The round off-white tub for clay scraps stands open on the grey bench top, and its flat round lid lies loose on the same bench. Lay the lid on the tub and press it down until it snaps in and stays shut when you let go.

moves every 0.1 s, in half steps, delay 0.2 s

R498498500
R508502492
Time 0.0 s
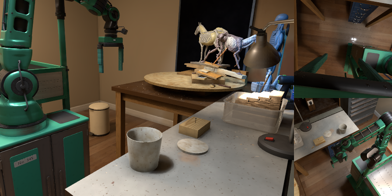C515 R455539528500600500439500421128e385429464

R521506479
R538510460
R555516439500502500500
R564518428
R566518428500502500500
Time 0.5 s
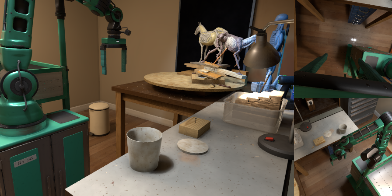C515 R459541523500600500439500421128e385429464

R568520426500504498500
R566520426498504498500
R568520424498504500500
R568520426500504500500
R568520426500504498500
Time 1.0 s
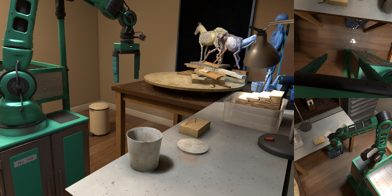C515 R480547500500600500437500423128e392430464

R568520424498506498500
R566520428498506498500e573522512
R566522428500504498500
R568524426500504498500
R566524426500506500500
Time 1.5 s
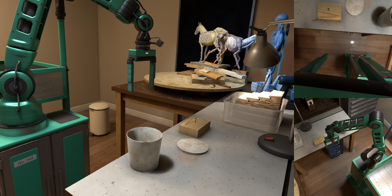C515 R498553480500600500433500425128e405433465

R568526426500506500500
R568528426498506498500
R566528426498504498500
R564528428500504498500
R566532426500504498500
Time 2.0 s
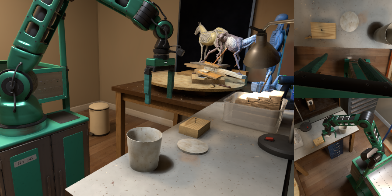C515 R517560459499600500430500429128e422439464

R566534428500504498500
R564536430500504498500e594566467
R564540430500504498500
R560544434
R556550435500502500500
